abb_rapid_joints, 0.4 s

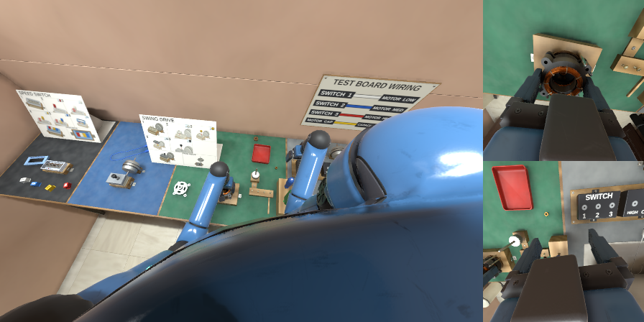R joints 42 -4 126 4 -110 -17, 347 -437 1048, 19 -8 -98, -40 -92 0, 94. L joints -41 8 91 0 -99 11, 384 -53 930, 0 0 -100, -51 -86 0, 82. Torso joints 832. Base. Camera 91 -26 1740, 45 -19 -87, -39 -92 0
T_ROB_R: MoveAbsJ [42.2,-4.0,125.6,4.2,-110.3,-16.5], vmax, fine, tool0;
T_ROB_R: g_MoveTo 94.0;
T_ROB_L: MoveAbsJ [-41.4,8.0,90.8,0.0,-99.1,11.1], vmax, fine, tool0;
T_ROB_L: g_MoveTo 81.8;
Set_torso [831.7];
Set_base [0.0,0.0,0.0];

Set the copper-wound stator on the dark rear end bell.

T_ROB_L: MoveAbsJ [-41.4,7.9,89.2,-0.1,-97.2,11.0], vmax, fine, tool0;
T_ROB_L: g_MoveTo 71.8;
